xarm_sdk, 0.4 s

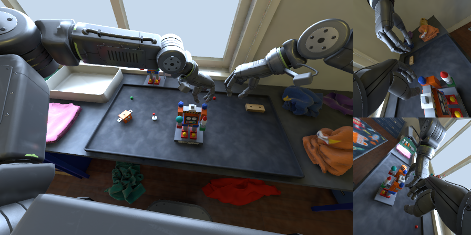R 468 -133 269, 2 5 -100, 27 96 5, 19, tips 13 23 104, 20 55 106, 5 55 105, -8 34 55, -18 33 50. L 475 -34 223, 2 -4 -100, -43 90 -5, 20, tips 13 -23 104, 20 -56 105, 5 -55 105, -8 -33 52, -18 -33 47. Base. Camera 128 9 554, 61 9 -79, 14 -99 0
right.set_servo_cartesian([467.9, -132.8, 268.9, 176.9, 0.3, 164.5])
right.set_gripper_position(203)
right.move_thumb(12.6, 23.3, 104.2)
right.move_index(19.7, 55.3, 105.7)
right.move_middle(5.3, 55.0, 104.9)
right.move_ring(-8.0, 33.6, 55.5)
right.move_little(-18.0, 33.0, 50.1)
left.set_servo_cartesian([474.7, -33.6, 222.8, -177.4, -0.3, -154.6])
left.set_gripper_position(208)
left.move_thumb(12.6, -23.4, 103.8)
left.move_index(20.0, -56.2, 105.5)
left.move_middle(4.7, -55.3, 104.6)
left.move_ring(-8.4, -33.2, 52.5)
left.move_little(-18.0, -33.1, 46.7)
base.move(0.0, 0.0, 0.0)

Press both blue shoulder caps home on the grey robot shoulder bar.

right.set_servo_cartesian([455.8, -61.0, 236.5, 175.2, 0.0, 180.6])
right.set_gripper_position(199)
right.move_thumb(12.8, 24.0, 103.8)
right.move_middle(5.2, 54.9, 104.7)
right.move_ring(-8.0, 33.7, 54.7)
right.move_little(-17.7, 33.0, 49.3)
left.set_servo_cartesian([462.2, 45.3, 235.8, -175.0, -0.1, -176.2])
left.set_gripper_position(202)
left.move_thumb(12.5, -23.4, 104.8)
left.move_index(19.9, -55.9, 104.9)
left.move_middle(4.7, -55.1, 104.6)
left.move_ring(-8.4, -33.3, 55.1)
left.move_little(-18.3, -33.3, 49.2)
base.move(-0.1, 0.0, 0.0)
